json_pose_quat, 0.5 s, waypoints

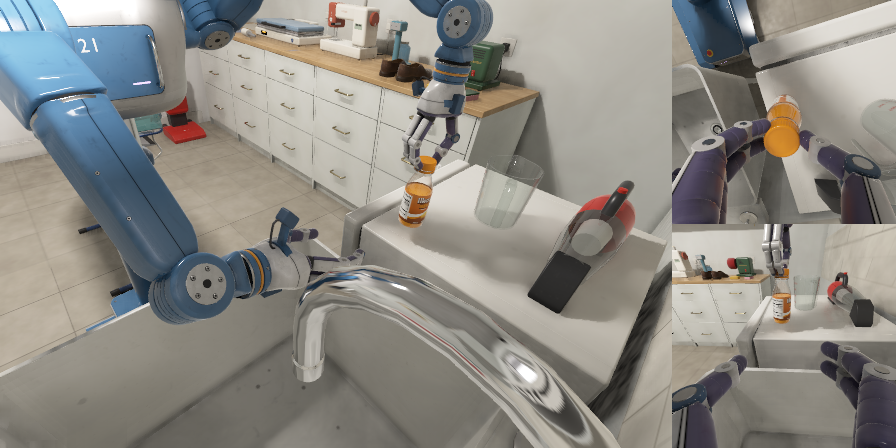R 620 136 117, -6 95 -29, 100 7 3, 80, tips 0 -49 145, 12 48 147, -12 48 146. L 597 407 188, -1 -5 -100, 30 95 -5, 30, tips 0 23 145, 12 -22 146, -12 -25 146. Camera 915 -158 469, -57 58 -59, 68 73 6
{"right": {"position": [0.620, 0.136, 0.117], "rotation": [0.427, -0.540, -0.595, -0.415], "gripper": 0.080, "thumb": [0.000, -0.049, 0.145], "index": [0.012, 0.048, 0.147], "middle": [-0.012, 0.048, 0.146]}, "left": {"position": [0.597, 0.407, 0.188], "rotation": [0.003, -0.153, -0.988, 0.024], "gripper": 0.030, "thumb": [0.000, 0.023, 0.145], "index": [0.012, -0.022, 0.146], "middle": [-0.012, -0.025, 0.146]}}

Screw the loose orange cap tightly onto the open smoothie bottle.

{"right": {"position": [0.620, 0.136, 0.116], "rotation": [0.428, -0.540, -0.595, -0.414], "middle": [-0.012, 0.048, 0.147]}, "left": {"position": [0.591, 0.478, 0.161], "rotation": [0.004, -0.105, -0.994, 0.019], "gripper": 0.015, "thumb": [0.000, -0.006, 0.132], "index": [0.012, 0.001, 0.136], "middle": [-0.012, 0.000, 0.137]}}
